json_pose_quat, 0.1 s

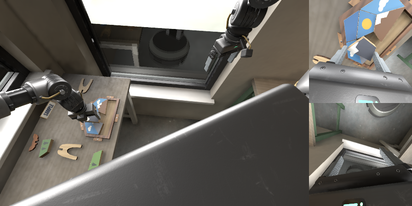R 391 -450 326, 0 0 -100, 0 100 0, 110. L 505 173 70, 0 0 -100, -20 -98 0, 77. Base. Camera 110 -27 778, 43 -19 -88, -40 -92 0
{"right": {"position": [0.391, -0.450, 0.326], "rotation": [0.000, 0.000, -1.000, 0.000], "gripper": 0.110}, "left": {"position": [0.505, 0.173, 0.070], "rotation": [0.001, 0.995, -0.103, -0.001], "gripper": 0.077}, "base": [0.000, 0.000, 0.000]}

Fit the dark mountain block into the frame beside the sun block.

{"right": {"position": [0.390, -0.450, 0.327]}, "left": {"position": [0.514, 0.152, 0.063], "rotation": [0.001, 0.981, -0.192, 0.000], "gripper": 0.067}}
